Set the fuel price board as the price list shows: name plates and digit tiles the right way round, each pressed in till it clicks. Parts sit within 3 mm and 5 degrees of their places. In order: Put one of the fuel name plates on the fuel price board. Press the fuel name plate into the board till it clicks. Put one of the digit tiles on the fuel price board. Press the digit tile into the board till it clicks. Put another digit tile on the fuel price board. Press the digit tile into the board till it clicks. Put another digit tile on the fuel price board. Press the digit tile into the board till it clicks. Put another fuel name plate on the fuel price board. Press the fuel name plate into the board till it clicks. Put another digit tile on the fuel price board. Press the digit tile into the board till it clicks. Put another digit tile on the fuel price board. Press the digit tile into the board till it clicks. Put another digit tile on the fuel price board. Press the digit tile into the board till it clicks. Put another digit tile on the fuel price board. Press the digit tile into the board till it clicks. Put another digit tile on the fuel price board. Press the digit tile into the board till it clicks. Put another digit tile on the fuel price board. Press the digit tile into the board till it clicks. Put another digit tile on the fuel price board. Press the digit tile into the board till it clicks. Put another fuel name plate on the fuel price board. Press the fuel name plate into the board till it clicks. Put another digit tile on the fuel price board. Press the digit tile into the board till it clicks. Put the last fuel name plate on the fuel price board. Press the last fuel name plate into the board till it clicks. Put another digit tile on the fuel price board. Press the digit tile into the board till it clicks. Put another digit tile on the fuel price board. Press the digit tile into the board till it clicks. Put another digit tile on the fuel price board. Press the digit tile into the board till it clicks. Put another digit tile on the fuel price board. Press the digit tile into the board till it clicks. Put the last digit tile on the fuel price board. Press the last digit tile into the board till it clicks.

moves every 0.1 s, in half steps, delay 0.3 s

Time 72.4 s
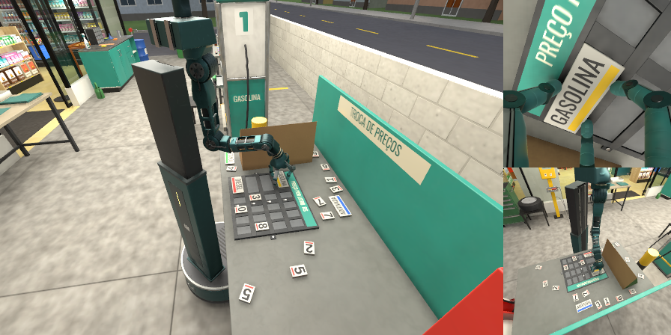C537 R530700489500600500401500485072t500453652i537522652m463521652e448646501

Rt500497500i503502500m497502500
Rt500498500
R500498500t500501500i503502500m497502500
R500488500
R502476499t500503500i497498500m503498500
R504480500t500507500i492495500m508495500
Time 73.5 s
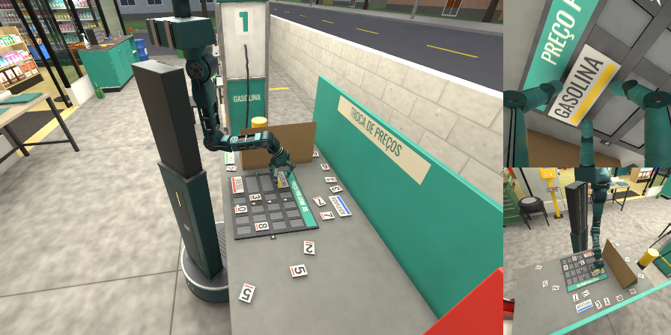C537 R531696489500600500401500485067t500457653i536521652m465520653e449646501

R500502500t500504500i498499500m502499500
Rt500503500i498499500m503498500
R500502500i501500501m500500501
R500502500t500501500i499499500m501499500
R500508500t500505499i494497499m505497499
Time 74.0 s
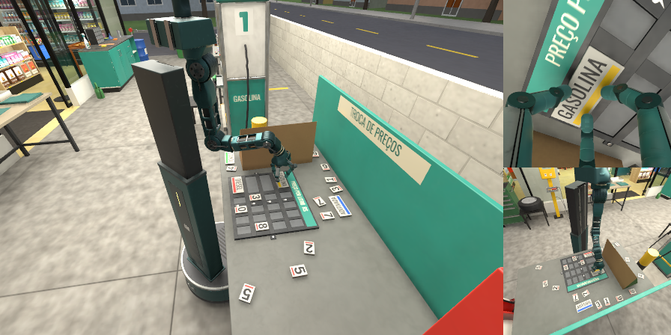C537 R532697490500600500401500485043t500469652i525515651m475515651e450646501

R500514500t500501500i499500500m501499500
R498524501i501501501m498501501
R498528501t500498501i503502501
R498530501m496502502
Rt500497502i504502502m495503502
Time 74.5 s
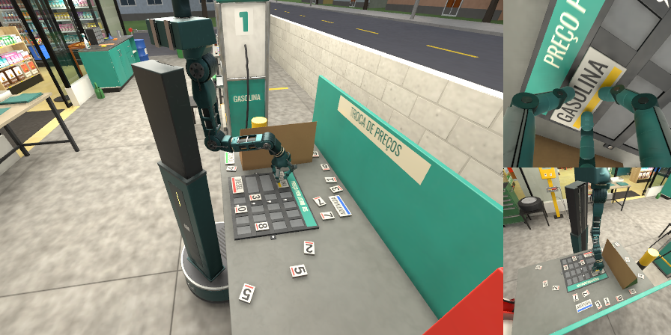C537 R532698490500600500401500485037t500472651i523513651m478513651e450646501

Ri505503503
Rt500496502m494503503
R498524501t500492502i509505503m491505503
R498504501t500485502i514508503m485509503
R501480502498498501500t500484502i516509503m483510503
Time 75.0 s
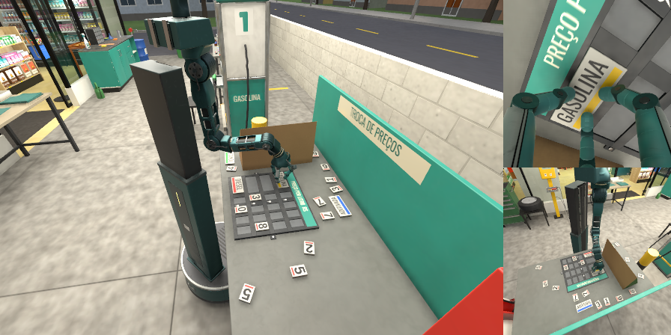C537 R532698490501600500401501485037t500473651i523513651m477513651e450646501

R511454508493490492500t500487501i515509502m484509502
R519430514487478480500t500500499i504502500m497502500
R522410522478468469500t500505499i496498499m504498499
R524392528474462462500i494497499m506496499
R525382529475462459500m505497499
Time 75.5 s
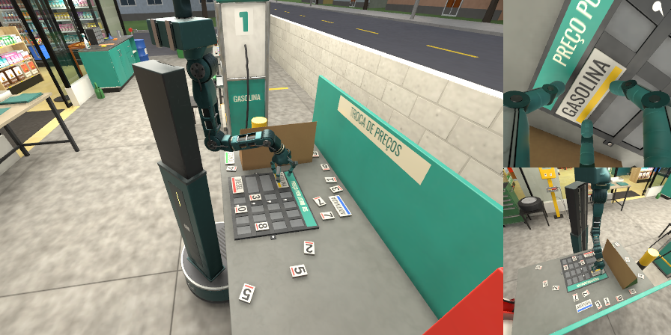C537 R534693490504600497402504481072t500457653i538522654m461523654e450646501

R523382529476462461500
R518382529476466461500
R516382530478468460500
R515382535482474455500
R516386541490478453500
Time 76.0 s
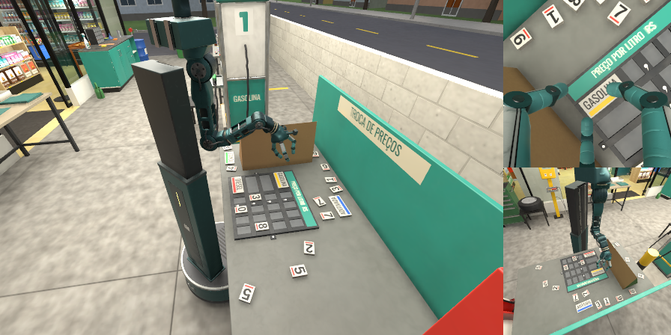C537 R540664497540590483419526448060t500462652i533519653m467519652e444646502

R517392552500484450500
R520402565510490451500
R518418582519492455500
R513438598524488461500
R504472610523484471500
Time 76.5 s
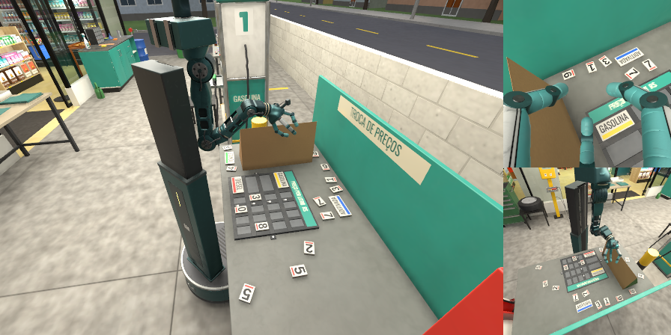C537 R545634508575565485446548431059t500462652i533519653m467519652e441646502

R495506615518480483500
R486540611506478499500
R480564600494476510500
R476578580483478519500
R472582561476480523500
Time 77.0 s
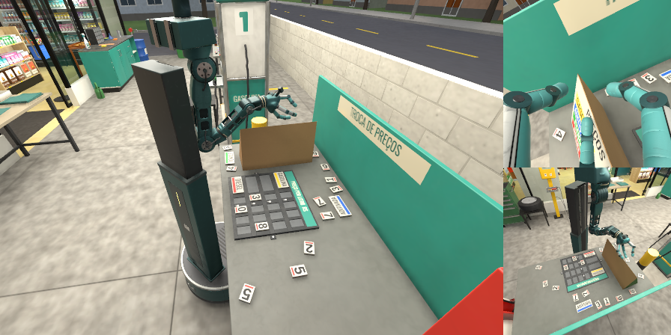C537 R547625534589545505468570436059t500462652i533519653m467519652e438646498

R467582548471482523500
R462580539470480521500
R455578534469478522500
R449578528467476523500
R446576526466474521500
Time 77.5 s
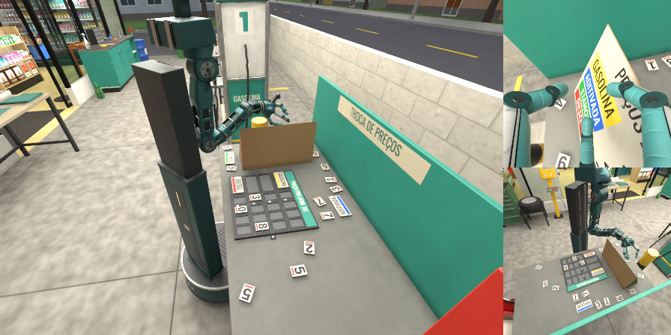C537 R540645552579560510470552420059t500462652i533519653m467519652e440646497

R441574521469472522500
R438568521472470524500
R437562519477472524500
R439556518483474523500
R442552516488476523500
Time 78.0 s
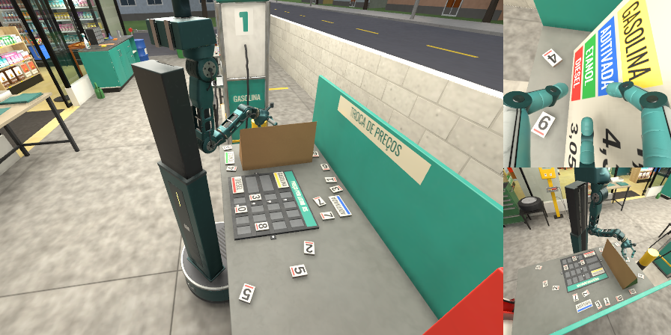C537 R526665558565576506484522404059t500462652i533519653m467519652e440646495

R444546515490476524500
R444544515492478523500
R444540515493478524500
R442538514494478526500
R440534515495478528500
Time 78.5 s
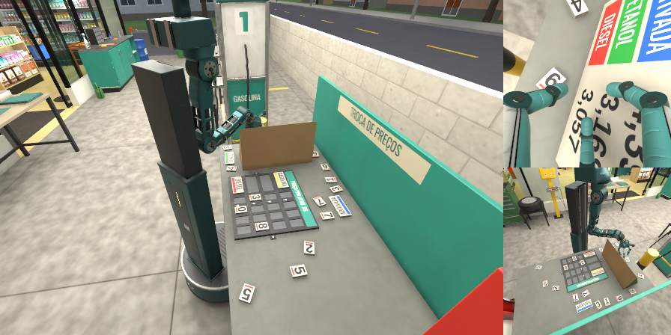C537 R511679563547588508503507400059t500462652i533519653m467519652e440646495

R438532516495476528500
R437526519495474528500
R435522520494472526500
R431518520493470524500
R425516521493466520500
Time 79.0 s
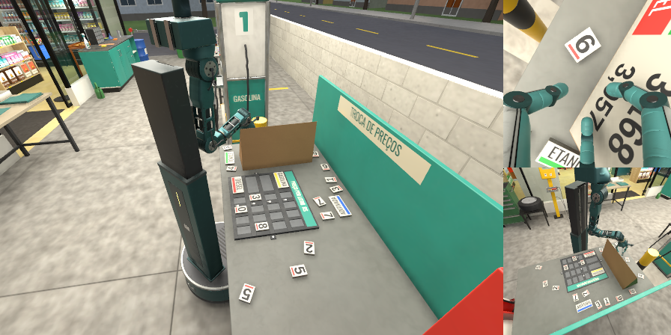C537 R494689567524597510522504403059t500462652i533519653m467519652e441646495

R412512526492458518500
R399510528490452515500
R401508527489450509500
R411506522490456503500
R434502516492466502500
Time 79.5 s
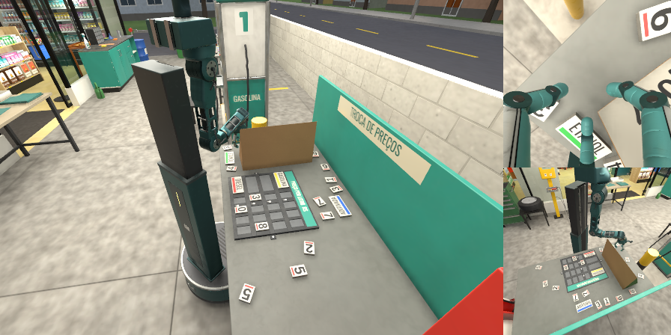C537 R474693573503600507551504414059t500462652i533519653m467519652e445646499

R455500509497478502500
R479500503498488501500
hold
R501500502
hold
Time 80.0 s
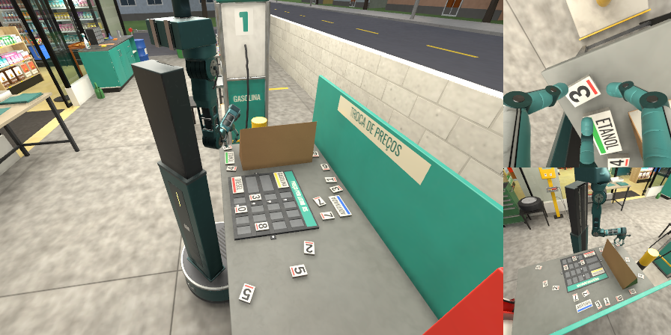C537 R456694577500600500574500433059t500462652i533519653m467519652e448646503

R500504500
R499522498
R496542497500498500500
R496544497
R499532498
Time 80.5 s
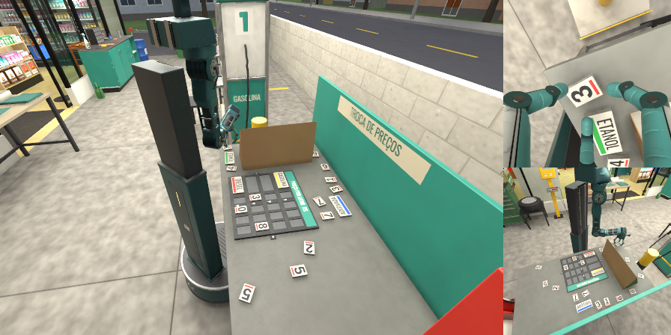C537 R456695577500600500575500434059t500462652i533519653m467519652e448646504

R500516500
R500506500
hold
Rt500502500i497498500m502499500
Rt500508500i492496500m507496500
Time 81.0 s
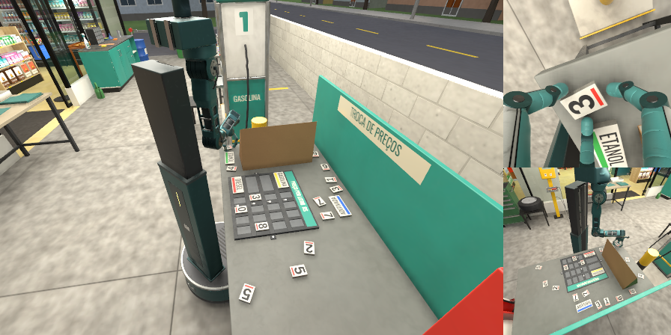C537 R455703577500600500576500435059t500462652i533519653m467519652e447646503

Rt500501500i498499500m502499500
Rt500505499i494496498m506496498
Rt500504500i496498500m503498500
Ri496498500m503498500
Rt500499500i499500500m500500501
Rt500503499i495497498m505497498
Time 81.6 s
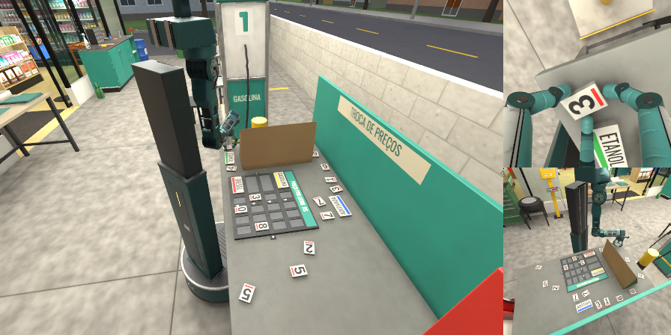C537 R455703577500600500576500434049t500466652i528516652m472516652e447646503

R500500500t500505498i494497497m506496497
R500490500t500506499i493496498m507496498
R500478500t500506498
R500464500
R500460500
R500472500
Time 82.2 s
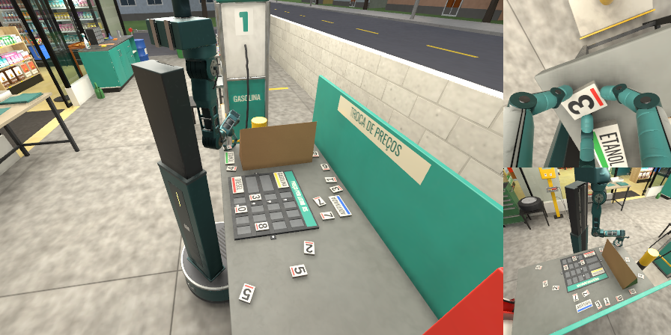C537 R455702577500600500576500434044t500469652i525515652m474515652e447646503

hold
hold
hold
R517488497503494494500
R537474496510484485500
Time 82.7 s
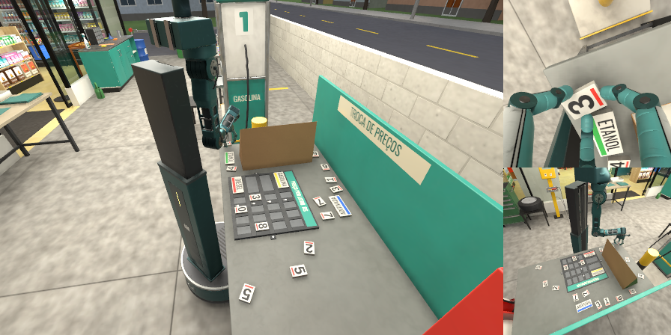C537 R455695576500600500576500434043t500469652i525515652m474515652e447646503

R560458492514474476500
R573446487517468468500
R587434484519464460500
R594430480520462454500
R597426481520460450500
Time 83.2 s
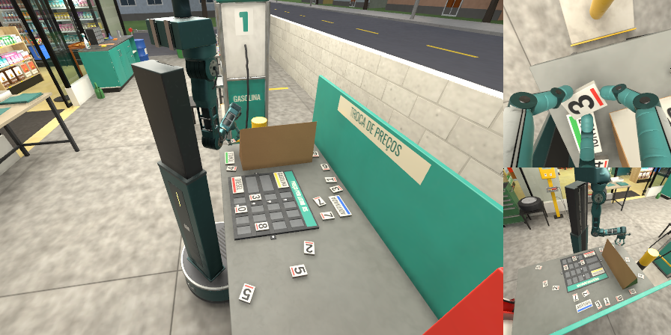C537 R464689576512599508583495445043t500469652i525515652m474515652e447646502

R598426478519462448500
R598426478518464446500
R598424478517466445500
R598422478516466443500
R594422475514466442500
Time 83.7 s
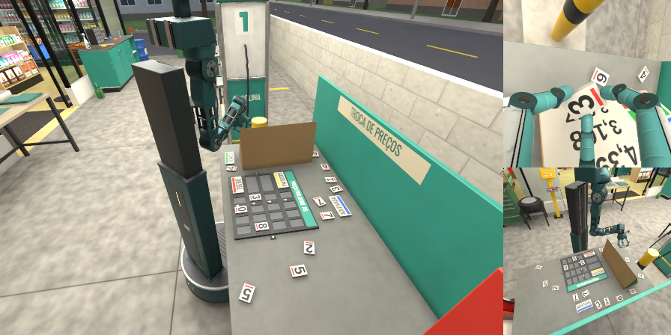C537 R489670571543584535590467471043t500469652i525514652m474515652e445646499

R593420474510468440500
R592418472506468437500
R591418466502468437500
R585420460497468437500
R580420451491468434500t500505499i494497498m506495498
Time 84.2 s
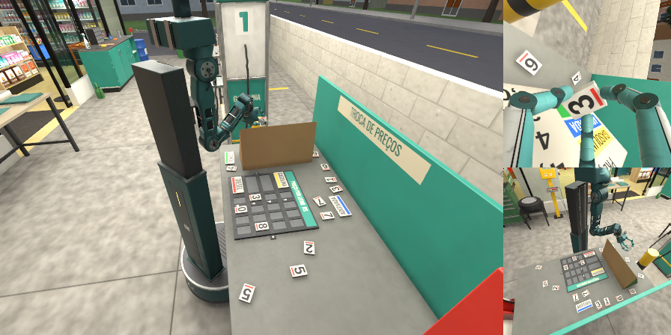C537 R513650565562551560569428489043t500469652i525514652m474515652e444646500

R572424444483468432500
R560438435473468435500
R546454431467470441500
R531474437467476452500
R519490444466482464500
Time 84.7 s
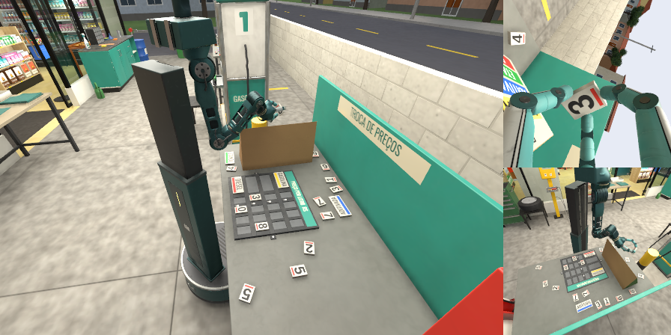C537 R533629554561520576520402510043t500469652i525514652m474515652e454646503

R512508436460484469500
R509522422454482471500
R505538410448482476500i494497498m506495497
R500552404446482482500i494497498m506495497
R493564405447486491500i494497498m506495498
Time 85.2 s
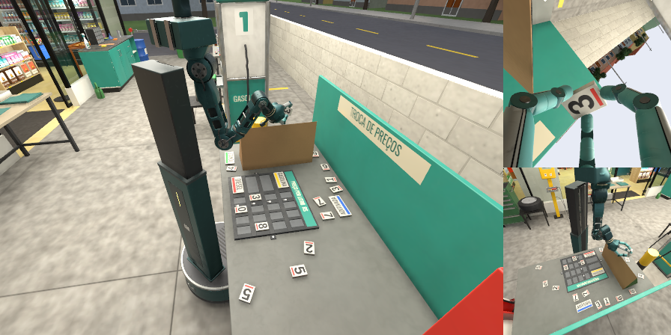C537 R540625537553525581480411541043t500469652i525514652m474515652e462645501

R488570408451488498500i494497498m506495498
R482572409455490505500i494497498m506495498
R479576409455490509500i494497498m506495498
R478578407456490511500i494497498m506495498
R477578405458488512500m506495498
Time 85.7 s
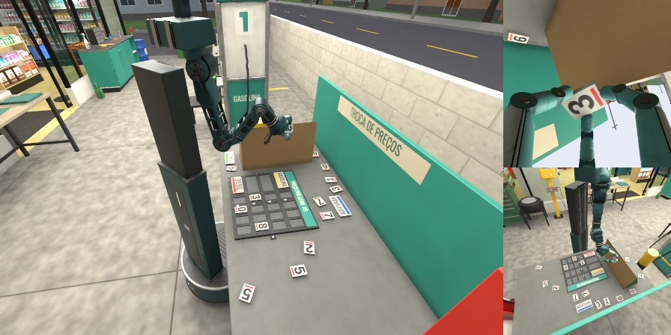C537 R538641512545554571463439570043t500469652i525514652m474515652e461645498

R477578405459488513500m506495498
R475578406460488515500m506495497
R475576406462488514500m506495497
R475576406462486514500m506495497
R475576406462484514500m506495498
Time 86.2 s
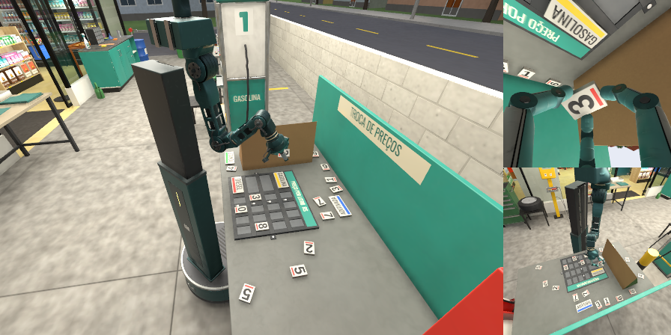C537 R532661488532581550460464584043t500469652i525514652m474515652e458645497

R477576405462482514500m506495498
R477576405463480516500m505495498
R476574408463480516500m506495498
R478566419465480515500m506495498
R478558432471482514500m506495498
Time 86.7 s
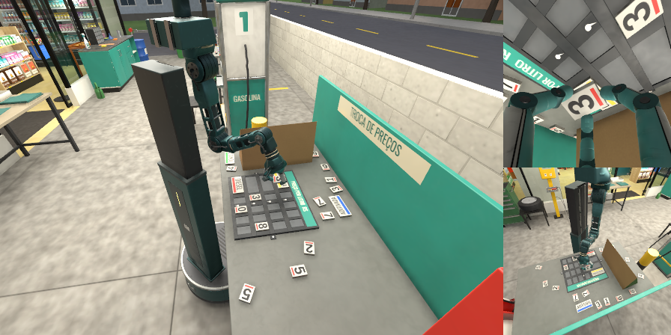C537 R525681463515596525451485586043t500469652i525514652m474515652e456646497

R483542452478486510500m506495498
R489526467485490506500m506495498
R494514485i495497498m506495498
Rm506495498
Rm506495498
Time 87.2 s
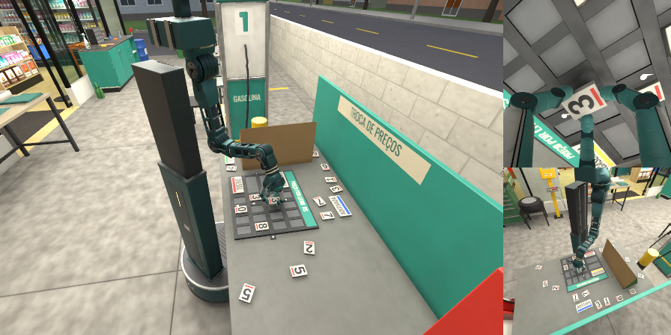C537 R520695444501600502439499579043t500469652i525514652m474515652e456645496

Rm506495498
Rm506494498
Rm506494498
R500504500m506494498
R500512500m506494498
R500518500m506494497
R500516500m506494497
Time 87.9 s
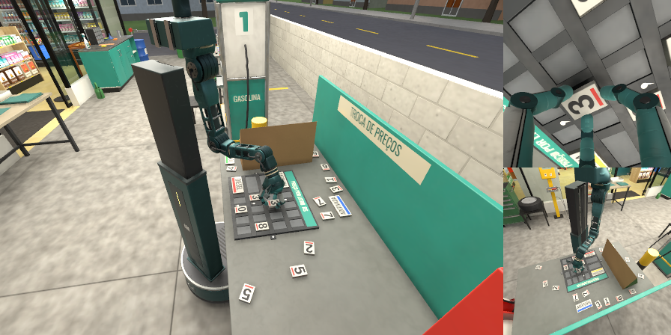C537 R519697443500600500438500579043t500469652i525515652m474515652e455646496

R500508500t500503499i497499499m503497499
R500504500t500501500i499500500m500500501
Rt500499500i501500500m499501500
Rt500498500i502501500m499501500
Rt500498500i502501500m498501500
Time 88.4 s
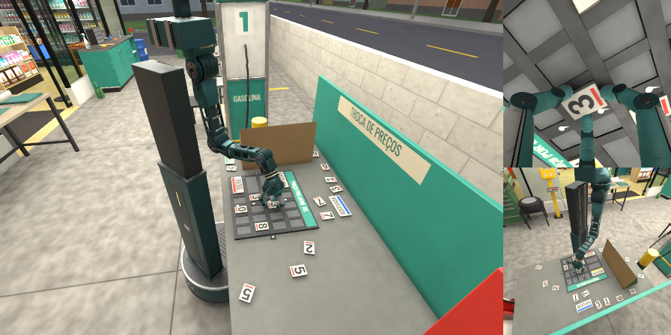C537 R519700443500600500438500579044t500469652i525515652m474515652e455646496

Rt500498500i502501500m498501500
Ri503501500
hold
R500492500m499501500
R500480500
R500476500t500506500i495497500m505497500
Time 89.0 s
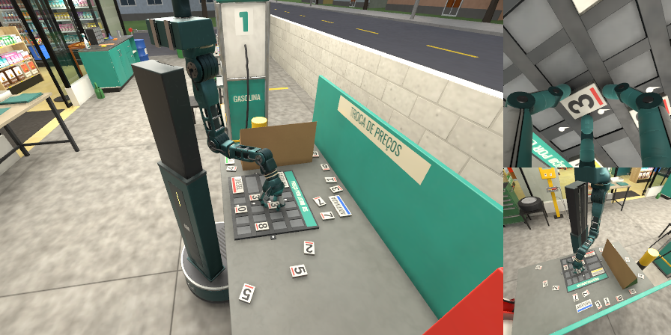C537 R519700443500600500438500579051t500465653i529517652m471517652e455646496

R503486501t500512500i490494500m510494500
R504496500t500512500i490494500m510494500
R504500500t500502499i498499499m502499499
R504502500t500506498i493496497m507496497
Rt500503500i497498500m503498500
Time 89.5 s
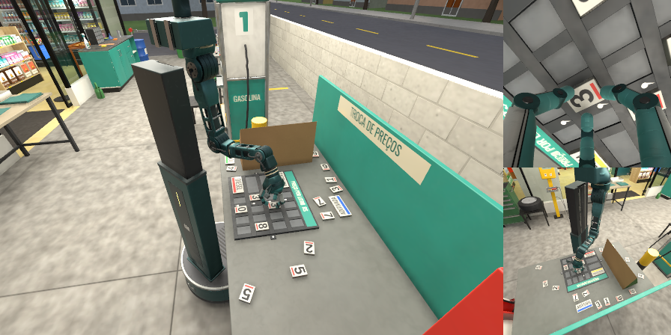C537 R519696443500600500438500579037t500474653i523513652m477514653e455645496

R500502500t500503500i497498500m503498500
R498502501t500504499i496498499m505497499
R498506501t500499500i501501500m499500500
R500510500t500502499i498499499m503499499
R500518500t500499501i501501501m498501501
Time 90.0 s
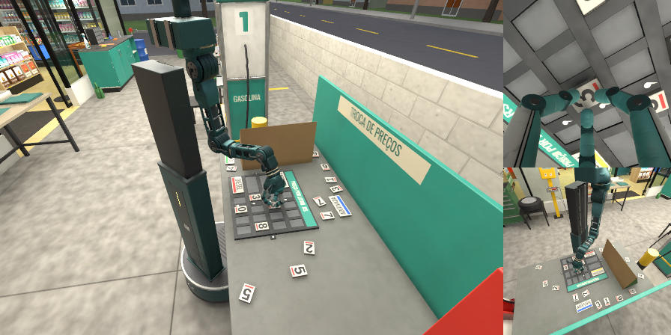C537 R520697443500600500438500579024t500480652i517510651m483510652e456645495

R500526500t500501500i499499500m501499500
R498528501t500502500i496498499m504498499
R499528503
hold
R497526504502500503500t500501500
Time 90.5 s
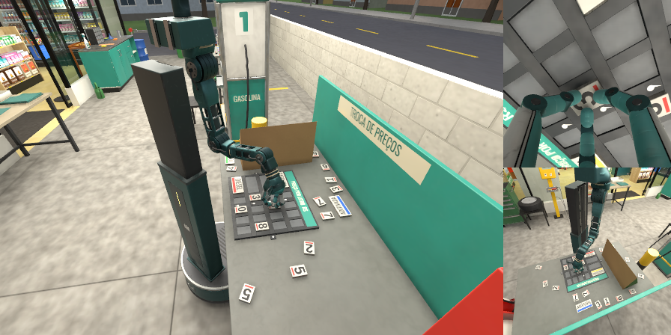C537 R520699443501600500438501579019t500482651i516509650m484509651e456645495

hold
R495512507t500498501i501500501m500500501
R495490507t500490502i508505502m492505502
R505474504506508499500t500482503i517510503m482510503
R522468495509526488500t500481502i518510502m481511502
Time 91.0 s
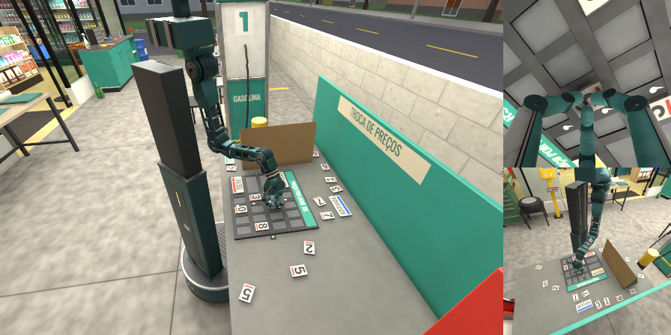C537 R520699442502600499438502579013t500485650i513507649m488507649e456645495

R538470490516546475500
R550472486523560467500
R558474486526568460500
R558480486530570458500
R555486488533568457500
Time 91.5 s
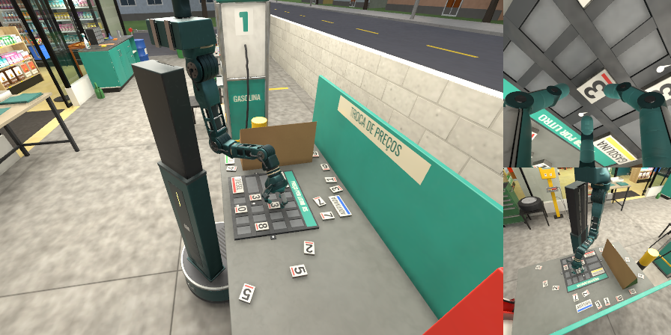C537 R526693442513599506457500590056t500463653i531518652m469518652e458645494

R551490490536566457500
R548494492538566456500
R546496493540564457500
R543498495541564459500
R544496496542564461500
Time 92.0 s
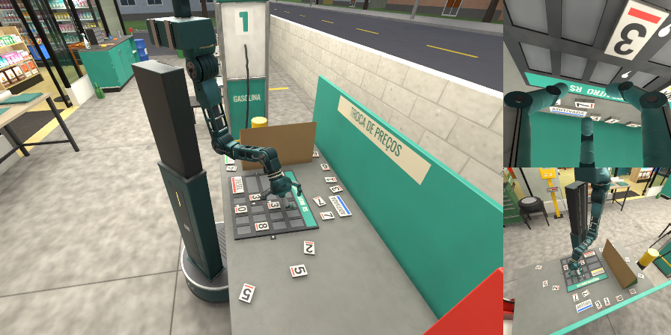C537 R541688439554584513512478597059t500462653i532519652m467519652e461644490

R542496497544566464500
R544494496545566466500
R544494496545566466500
R543492499546566468500
R541492500547566469500
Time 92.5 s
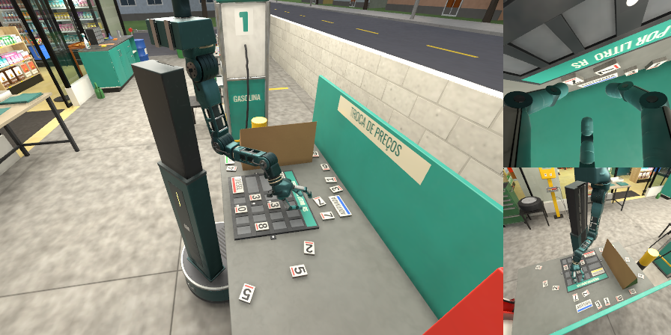C537 R553687437582557498545436563059t500462653i532519652m467519652e461644490

R542492502547566469500
R542494502547566469500
R539496504549566468500
R532498505550566470500
R529502507549566473500
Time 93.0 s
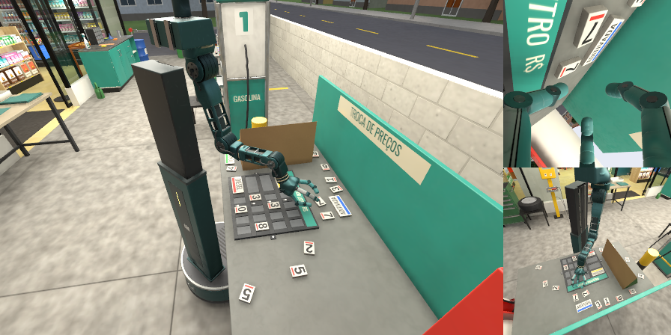C537 R564685436586539467542409504059t500462653i532519652m467519652e465643490

R527504508550566475500
R524506510551566476500
R521508509551566476500
R518508513552568478500
R517506514553568480500
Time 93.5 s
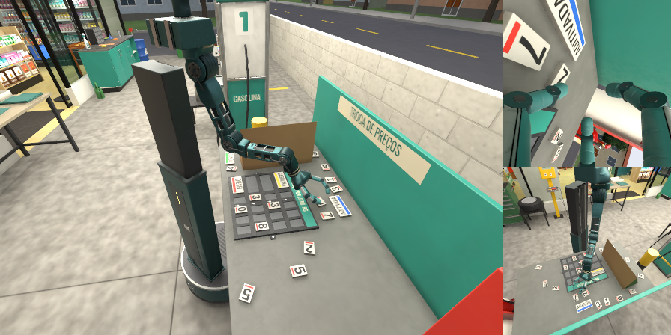C537 R572685437567540437504414449059t500462653i532519652m467519652e473641490

R515506515555566483500
R512506514554566486500
R510506513554566486500
R508504514554568486500
R505504513553568489500
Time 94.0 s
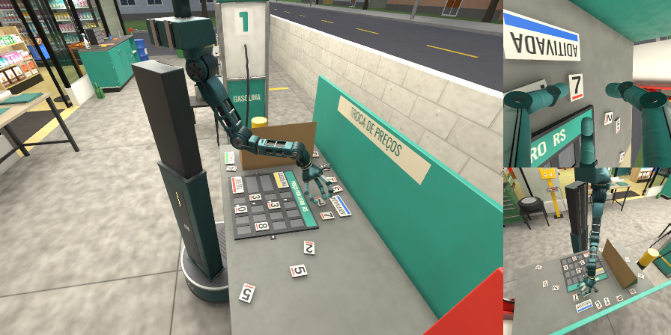C537 R576687440535563430453447429059t500462653i532519652m467519652e484637489

R502506515553568489500
R500508516553568489500
R498510517551570490500
R497512520550570491500
R496514518546566493500
